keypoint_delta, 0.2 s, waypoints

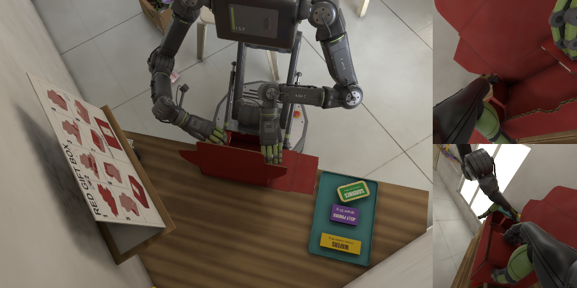R -137 1386 646, 33 94 -7, 85 -33 -41, 69, tips 15 5 124, 21 88 125, 4 89 126, -13 89 122, -28 91 109. L 45 1430 594, 0 95 -30, 0 30 95, 96, tips 15 35 108, 21 -129 108, 4 -130 109, -13 -130 105, -30 -123 86. Base. Camera 2315, -9 91 40, 100 9 0

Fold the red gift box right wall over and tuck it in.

R507504495486499495485511507t500501501i500499501m499498500r500499500l500500500 L500502498500500503500502502t500500500m500503502l500499500 B500500500
